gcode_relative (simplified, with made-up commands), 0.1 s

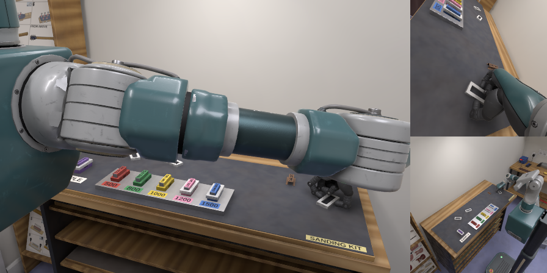R 512 -490 11, 1 0 -100, 48 88 1, 20, tips 17 22 107, 17 71 107, 7 43 74, -10 40 66, -21 39 60. Base. Camera -244 -396 456, 89 29 -36, 32 -95 1

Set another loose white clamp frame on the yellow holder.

G91 G1 X0.0 Y0.0 Z0.0 A0.0 B0.0 C0.0 S16.6
M100 (index) 0.2 -1.4 -0.5
